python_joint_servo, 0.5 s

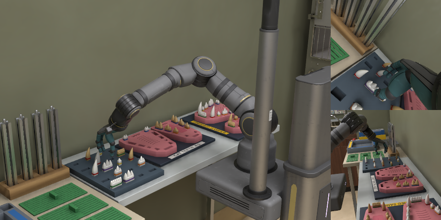R joints -6 54 74 93 -92 76 97, 416 373 890, 0 0 -100, 100 1 0, 42, tips 13 12 104, 17 67 106, 3 67 106. Torso joints 474. Base. Camera -822 1307 1605, 67 -66 -34, -70 -71 0
arm.servo_j([-0.097, 0.949, 1.283, 1.620, -1.601, 1.335, 1.696])
arm.gripper.move(0.042)
arm.move_thumb(0.013, 0.012, 0.104)
arm.move_index(0.017, 0.067, 0.106)
arm.move_middle(0.003, 0.067, 0.106)
torso.move(0.474)
base.move(0.000, 0.000, 0.000)

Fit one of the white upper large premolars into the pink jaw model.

arm.servo_j([-0.131, 1.026, 1.195, 1.656, -1.701, 1.279, 1.794])
arm.gripper.move(0.024)
arm.move_thumb(0.013, 0.019, 0.104)
arm.move_index(0.018, 0.056, 0.106)
arm.move_middle(0.004, 0.055, 0.106)
torso.move(0.475)
